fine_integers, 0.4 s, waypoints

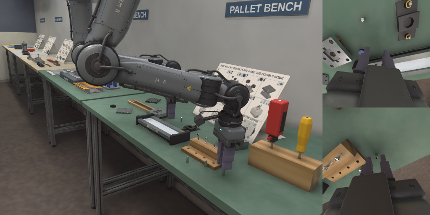R 240 -333 45, 0 0 -100, -40 -92 0, 22. L 359 87 51, 1 0 -100, -44 -90 0, 34. Base. Camera -308 -756 408, 56 77 -29, 81 -58 4
23964,-33298,4475,-30725,6440,30,2242,35908,8707,5078,30608,-7038,94,3369,0,0,0

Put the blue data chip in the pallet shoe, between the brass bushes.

23976,-33310,4479,-30733,6442,25,2242,35371,13141,4518,29624,-10390,24,3369,-10,-3,0
